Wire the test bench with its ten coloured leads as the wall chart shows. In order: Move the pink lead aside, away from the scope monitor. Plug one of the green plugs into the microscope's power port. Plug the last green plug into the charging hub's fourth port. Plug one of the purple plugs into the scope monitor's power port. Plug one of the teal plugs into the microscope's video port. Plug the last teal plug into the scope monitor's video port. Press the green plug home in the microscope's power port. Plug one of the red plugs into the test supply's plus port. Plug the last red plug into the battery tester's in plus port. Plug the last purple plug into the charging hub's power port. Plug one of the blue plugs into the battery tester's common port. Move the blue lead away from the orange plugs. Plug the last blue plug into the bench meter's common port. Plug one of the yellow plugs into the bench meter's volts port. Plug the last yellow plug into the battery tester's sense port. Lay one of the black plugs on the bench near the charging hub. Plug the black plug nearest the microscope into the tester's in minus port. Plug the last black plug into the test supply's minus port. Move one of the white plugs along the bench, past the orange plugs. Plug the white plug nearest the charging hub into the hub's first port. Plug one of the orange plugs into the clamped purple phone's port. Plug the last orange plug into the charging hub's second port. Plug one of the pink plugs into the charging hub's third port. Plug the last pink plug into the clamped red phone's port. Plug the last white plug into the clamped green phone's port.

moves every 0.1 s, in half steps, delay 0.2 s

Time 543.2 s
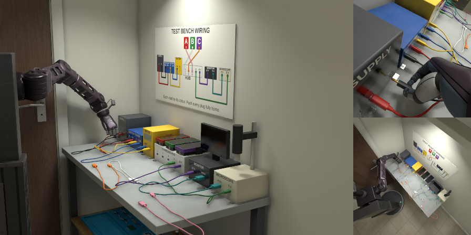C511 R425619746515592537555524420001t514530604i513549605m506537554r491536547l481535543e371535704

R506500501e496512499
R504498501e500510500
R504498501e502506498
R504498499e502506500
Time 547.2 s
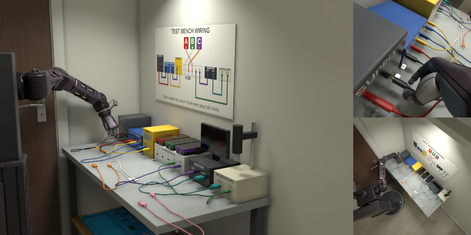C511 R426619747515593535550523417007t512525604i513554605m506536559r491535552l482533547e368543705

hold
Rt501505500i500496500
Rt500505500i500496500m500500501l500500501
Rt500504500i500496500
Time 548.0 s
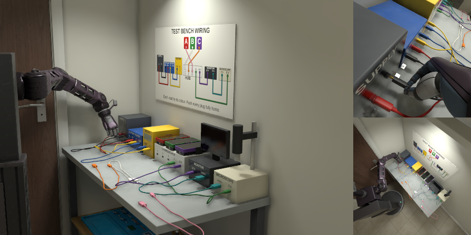C511 R426619747515593535551523417000t513533605i513548605m505537562r491534555l482533550e368543705

Rt500507499i501493499
Ri501492498
Rt501512497i502491497
Rt502519494i503483494m500500498r500500498l500500498
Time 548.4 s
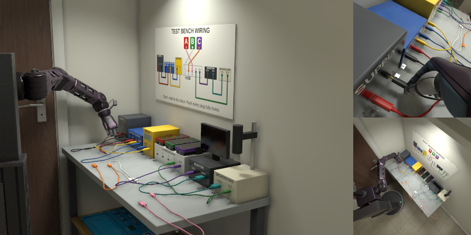C511 R426619747515593535551523417000t513534606i514547606m505537562r491534556l482533550e368543705

Rt502526489i504476489m500500497
Rt504531485i506471485r500500497l501500498
R502498500500502500500t504531485i505473485m500500497l501500498
R502498502500504500500t504523490i504480490r500500498
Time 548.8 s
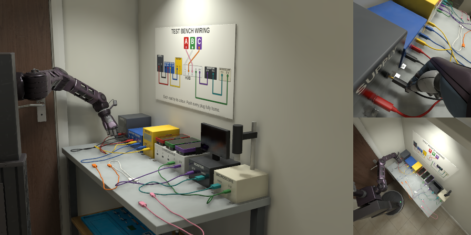C511 R426619747515593535551523417000t512538605i514542605m505538561r492534554l482533548e368543705

R505498503500506500500t505523490m500500497r500500498l500500498
R509498505500508500500t506526488i505477488r500500498l500500498
R509500507500510498500t506528486i505474486m500500497r500500498
R512500508502510498500t507529485i506472484r500500498l500501498
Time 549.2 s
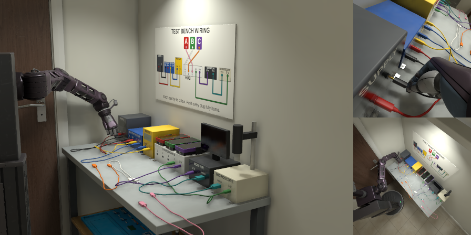C511 R426619747516593534548523415000t510539605i514543606m505538559r492533551l482533546e369544705

R514500510502508498500r500501498
R516500510502506498500m500500498
Rt507528486m500500498r500501499l500501499
Rm500500498r500501499
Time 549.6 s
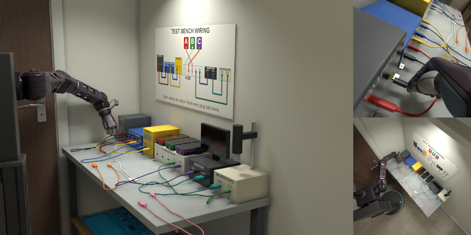C511 R426619748518593532542522412000t509540604i514544606m505538557r492534549l482534544e372547704

Rm500500498l500501499
Rr500501499
hold
Rr500501499
hold
hold
R517500507
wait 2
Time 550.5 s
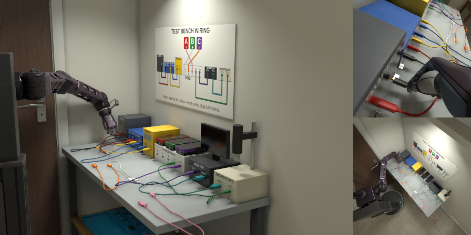C511 R426619748518593532541522411000t509540604i514544606m505539555r492536547l482535543e373547704

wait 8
R515498508
hold
R515498508
hold
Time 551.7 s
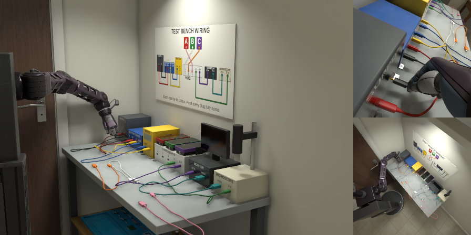C511 R426619748518593532541522411000t509540604i514544606m505539555r492536547l482535543e373547704

R509498503i506472484
R511498502
hold
hold
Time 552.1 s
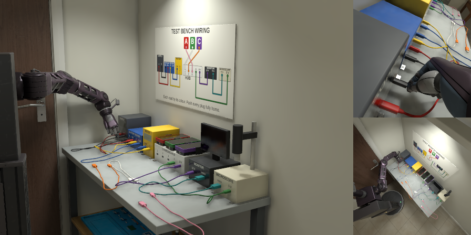C511 R427619748519593532541522411000t509540604i514544606m505539555r492536547l482535543e373547704

hold
R504498501502500500500
R500498498500500500500
Rt506518492i504480490m500499500r500499501l500500501
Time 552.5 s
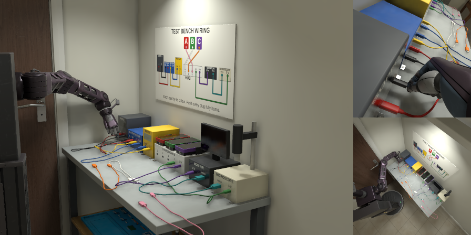C511 R427619748518593532541522411000t509540604i514544606m505539555r492536547l482535543e373547704

Rt504499499i501497498m500498504r500499505l501498504
Rt503486500i499510499m500499504r500497506
Rt503485500i499511500m500498506r500499506l501498505
Rt502486500i499512500m500500502
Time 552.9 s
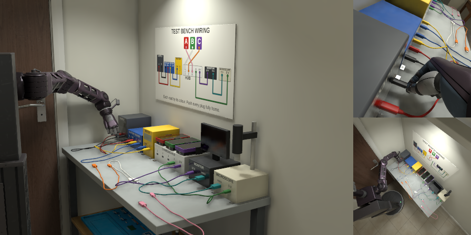C511 R427619748518593531541522411000t510537605i514545605m505538558r492535550l482534545e373547704

Rt500494500i498512501m500500502r500501503l500500503
Ri498512501m500500501
Rl500500501
Ri500498500
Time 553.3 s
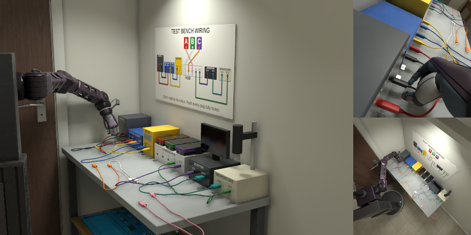C511 R427619748518593532541522411010t513523604i513556605m505537561r492534555l482533550e373546705

Ri500495500
hold
R498496498i500497500
R495486497
